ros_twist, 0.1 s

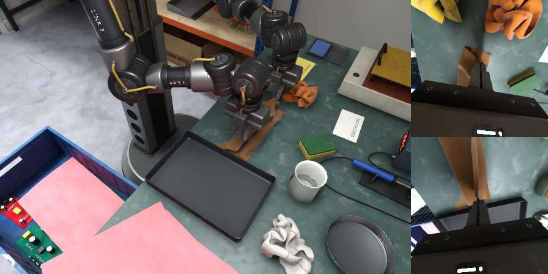R 439 -147 87, 3 0 -100, 100 0 3, 3. L 443 58 86, 3 5 -100, 100 -1 3, 2. Base. Camera 637 -634 741, -35 51 -79, 83 56 0

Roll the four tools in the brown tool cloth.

right_twist: {linear: {x: -0.070, y: -0.002, z: 0.024}, angular: {x: 0.00, y: -0.10, z: 0.00}}
right_gripper: {position: 0.003}
left_twist: {linear: {x: -0.070, y: 0.002, z: 0.023}, angular: {x: 0.00, y: -0.09, z: 0.00}}
left_gripper: {position: 0.003}
cmd_vel: {linear: {x: 0.000, y: 0.000}, angular: {z: 0.00}}
